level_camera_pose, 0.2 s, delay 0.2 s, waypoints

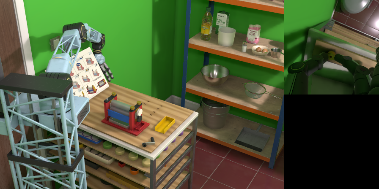R -334 1308 2465, -10 99 -12, 96 7 -28, 15, tips 0 -21 175, 30 114 165, 0 17 177, -30 114 165. Base. Camera 1347, 0 51 86, 100 0 0
R416827866490599488596507472015t500500500i500500500m500500500r500500500 B500500500

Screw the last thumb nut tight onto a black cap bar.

R416827866490599488596507472000t500511497i500488507m500486496r500490507
